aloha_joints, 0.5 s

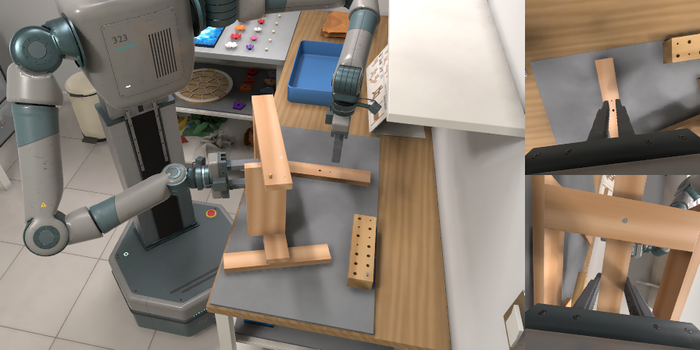R joints 31 24 -85 120 136 28 -19, 429 182 958, 47 89 1, -6 2 100, 50. L joints 85 77 -107 126 -104 71 95, 430 418 900, 2 -2 -100, 70 -71 3, 15. Torso joints 770. Base. Camera 1152 -303 1818, -60 38 -71, 54 84 -1
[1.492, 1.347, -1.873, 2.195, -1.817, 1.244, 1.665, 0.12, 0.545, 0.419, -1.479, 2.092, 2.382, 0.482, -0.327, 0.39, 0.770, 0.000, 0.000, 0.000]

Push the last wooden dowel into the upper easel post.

[1.459, 1.317, -1.885, 2.171, -1.847, 1.243, 1.703, 0.12, 0.542, 0.419, -1.477, 2.088, 2.361, 0.477, -0.335, 0.31, 0.770, 0.000, 0.000, 0.000]
